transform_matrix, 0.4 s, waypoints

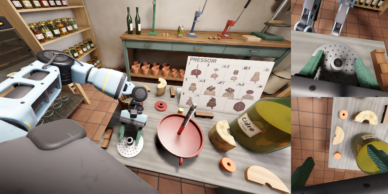R 461 -281 351, 0 0 -100, 77 64 0, 110. L 326 190 47, -70 -16 -69, -22 97 0, 65. Base. Head 30 45. Camera 213 41 486, 61 35 -71, 50 -87 0
right matrix: -0.641 0.767 -0.001 0.461 0.767 0.641 0.002 -0.281 0.002 0.001 -1.000 0.351; gripper: 0.110
left matrix: -0.674 -0.225 -0.704 0.326 -0.157 0.974 -0.161 0.190 0.722 0.002 -0.692 0.047; gripper: 0.065
base: 0.000 0.000 0.000
head: 0.525 0.786

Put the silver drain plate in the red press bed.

right matrix: -0.646 0.763 -0.001 0.462 0.763 0.646 -0.002 -0.280 -0.001 -0.002 -1.000 0.352
left matrix: -0.682 -0.225 -0.696 0.326 -0.152 0.974 -0.166 0.190 0.716 -0.008 -0.698 0.024; gripper: 0.025
